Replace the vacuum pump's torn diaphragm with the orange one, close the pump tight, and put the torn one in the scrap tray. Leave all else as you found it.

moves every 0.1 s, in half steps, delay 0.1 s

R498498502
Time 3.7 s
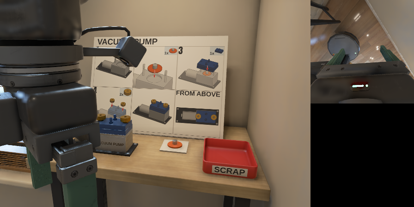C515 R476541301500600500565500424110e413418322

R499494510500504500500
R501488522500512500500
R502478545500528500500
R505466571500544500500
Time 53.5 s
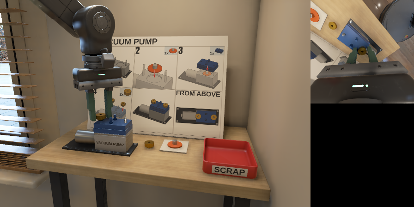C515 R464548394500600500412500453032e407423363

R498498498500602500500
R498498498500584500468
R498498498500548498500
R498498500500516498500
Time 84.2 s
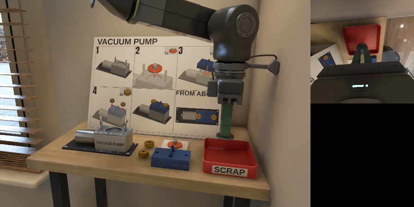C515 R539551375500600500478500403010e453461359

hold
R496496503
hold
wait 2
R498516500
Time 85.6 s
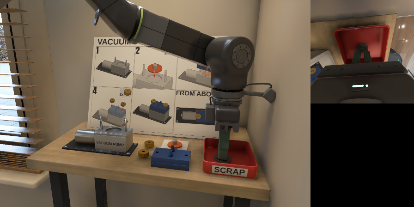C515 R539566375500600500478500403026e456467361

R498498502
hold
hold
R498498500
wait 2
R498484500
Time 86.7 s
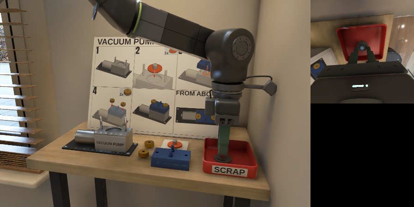C515 R539560376500600500478500403026e455464360

R453474534
R433488548
R420494556
R418498558
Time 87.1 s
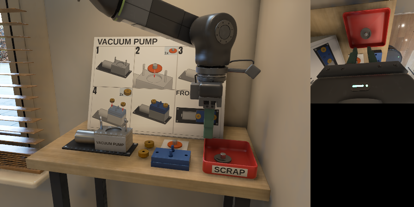C515 R529554383500600500478500403030e448455363

R427500551
R447502535
R469506520
R487504508
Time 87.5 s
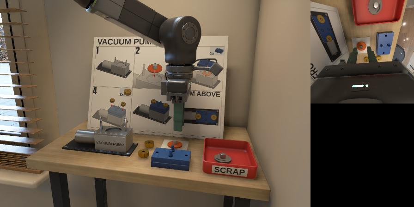C515 R513554394500600500478500403030e438447369

R496500503
hold
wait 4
R500500498
hold
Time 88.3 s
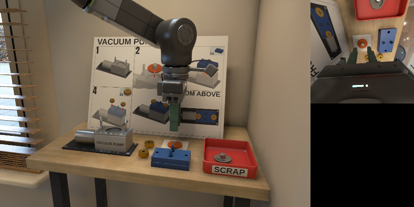C515 R513555395500600500478500403030e438447369

hold
hold
R498510500
R496522499
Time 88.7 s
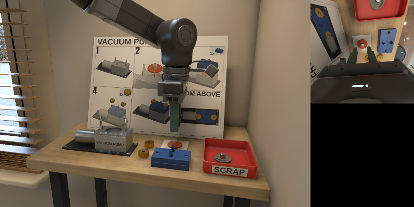C515 R513556394500600500478500403030e438448369

R496534499
R498538500
R498534500
R498522500
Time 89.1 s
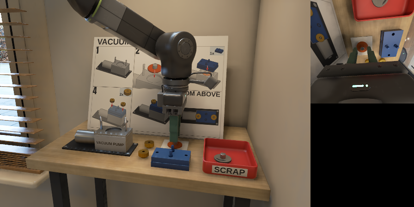C515 R513563394500600500478500403030e440450370

R498510500
R498502500
hold
R498498500500500500470
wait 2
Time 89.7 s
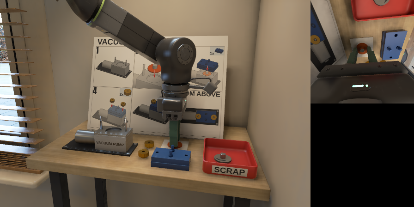C515 R513565395500600500478500403030e441452371

hold
hold
hold
hold
hold
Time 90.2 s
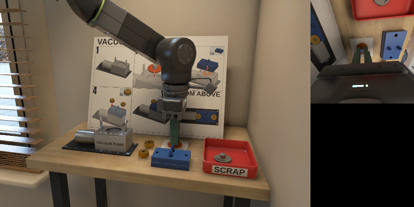C515 R513565395500600500478500403010e441452371

R498482500
R498462500
R496432499
R490410499
R472408498
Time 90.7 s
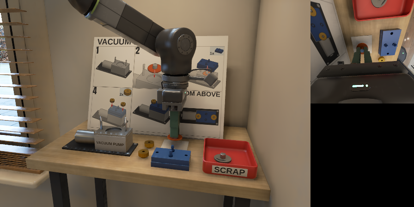C515 R512555394500600500478500403010e437445368

R450422498
R422446496
R402468495
R390484494
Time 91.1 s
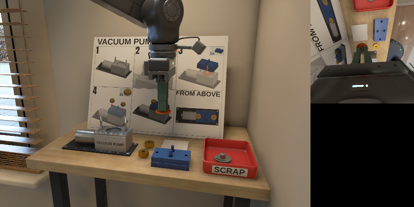C515 R499540394500600500478500403010e423432364

R388494493
R402502495
R424510496
R454530496
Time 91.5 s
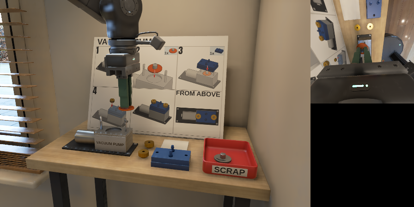C515 R477540392501600500478500403010e410423361

R478548499
R492548499
R496536499
R498518498
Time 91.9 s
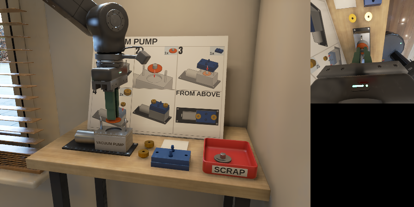C515 R472549392500600500478500403010e413426364

R498504498
hold
hold
R498506500
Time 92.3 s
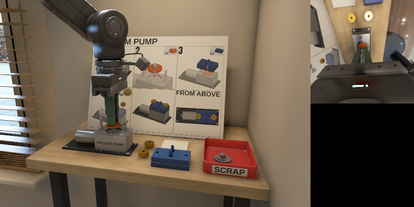C515 R472551392500600500478500403010e413426364

R498512500
R498514500
R500512500
R498510500
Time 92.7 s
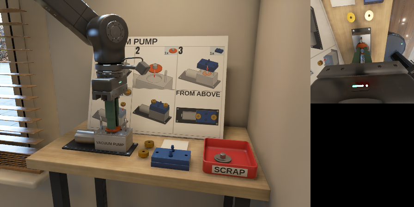C515 R472554392500600500478500403010e415428366

R498508498
hold
hold
R498500500500500500514
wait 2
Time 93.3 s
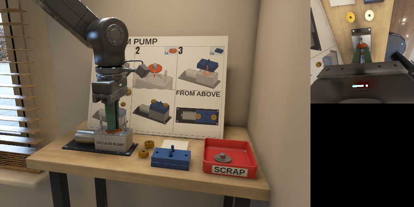C515 R472555392500600500478500403010e415428366

hold
hold
hold
R500496498
R500484498
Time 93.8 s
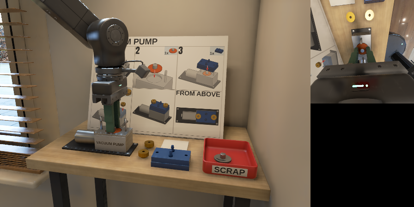C515 R472555392500600500478500403024e415428366

R500466498
R502448496
R511440493500500500540
R531456482500500500540
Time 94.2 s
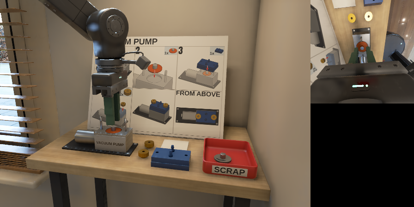C515 R473547392500600500478500403024e411424362

R554478471500500500540
R578494458500500500540
R594502448500500500523
R600506442
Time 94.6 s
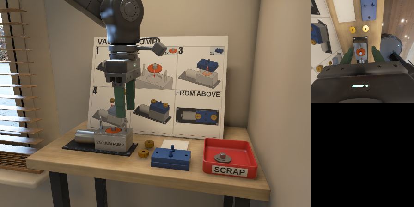C515 R487542385500600500478500403064e420428359

R598512446
R576528457
R552542470
R528544484
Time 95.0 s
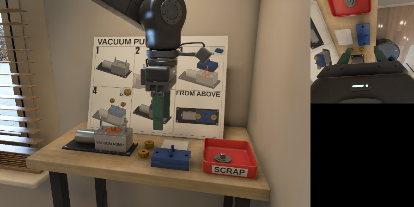C515 R505546375499600500478500403070e431435357

R509536493
R500518498
hold
hold
